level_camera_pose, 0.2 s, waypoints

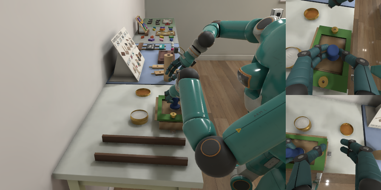R 121 417 951, -64 76 8, -3 -13 99, 36, tips 0 -27 145, 12 26 146, -12 26 147. L 132 467 812, -5 73 68, 100 2 5, 19, tips 0 18 145, 12 -18 146, -12 -18 146. Base. Camera 563, -1 48 88, 100 3 0
R530604488436576508497487599036t500500500i500500500m500500500 L533617453495573568600502505019t500500500i500500500m500500500 B500500500

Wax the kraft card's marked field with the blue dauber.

R530604488436576508497487599037m500501500 L532618447495574568600502505004t500473487i500527488m500523490
